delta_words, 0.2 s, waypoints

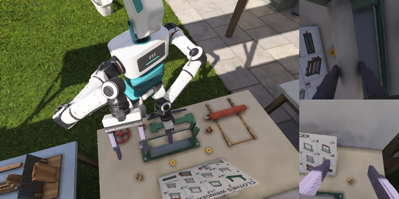R -117 564 129, 12 79 -60, -98 0 -20, 89. L 40 893 284, 11 90 -42, -22 43 87, 47. Base. Camera 1017, -8 84 54, 100 9 0

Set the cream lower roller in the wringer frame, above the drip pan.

R right 0 L right 0 tipaway 0 open 14 B500500500
